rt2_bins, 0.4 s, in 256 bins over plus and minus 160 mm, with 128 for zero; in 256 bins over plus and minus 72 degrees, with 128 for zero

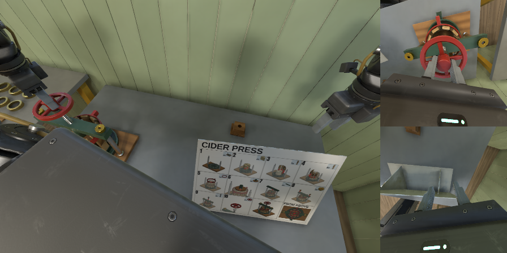R 520 -181 313, 0 -1 -100, 63 -78 0, 46. L 214 577 319, 0 0 -100, 22 97 0, 31. Base. Camera 114 34 683, 50 27 -82, 47 -88 0

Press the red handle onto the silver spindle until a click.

0 128 128 128 128 128 128 148 128 128 123 128 128 128 254 128 128 128
